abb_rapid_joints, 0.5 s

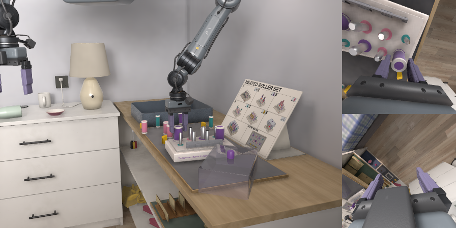R joints 77 10 -98 66 -75 -8 146, 531 -56 332, 0 0 -100, 0 -100 0, 94. L joints -3 68 -73 105 -16 -36 -56, 106 363 110, 0 0 -100, 51 -86 0, 46. Torso joints 712. Base. Camera 1366 611 484, -95 -21 -24, -21 98 -1
T_ROB_R: MoveAbsJ [76.9,10.4,-98.0,66.4,-75.3,-7.6,145.9], vmax, fine, tool0;
T_ROB_R: g_MoveTo 94.0;
T_ROB_L: MoveAbsJ [-3.3,68.1,-73.0,104.9,-15.6,-36.3,-56.4], vmax, fine, tool0;
T_ROB_L: g_MoveTo 45.8;
Set_torso [711.7];
Set_base [0.0,0.0,0.0];

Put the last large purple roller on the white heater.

T_ROB_L: MoveAbsJ [-7.9,74.7,-74.9,113.8,-14.2,-35.9,-54.6], vmax, fine, tool0;
T_ROB_L: g_MoveTo 57.0;
